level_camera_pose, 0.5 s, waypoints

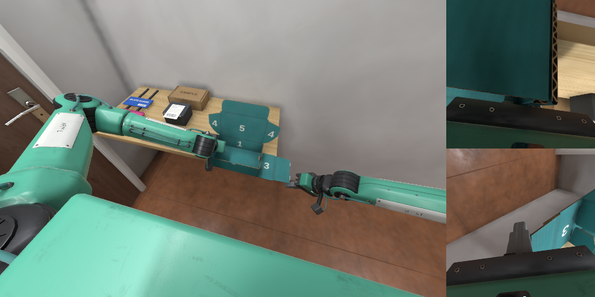R 278 606 289, -47 80 38, -81 -56 18, 0. L -28 559 483, 19 73 66, -96 0 27, 9. Base. Head 15 51. Camera 588, 0 78 63, 100 0 0
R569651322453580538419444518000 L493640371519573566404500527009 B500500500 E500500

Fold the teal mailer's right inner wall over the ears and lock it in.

R565635324456579542418445518000 L493642371519571568404501527000
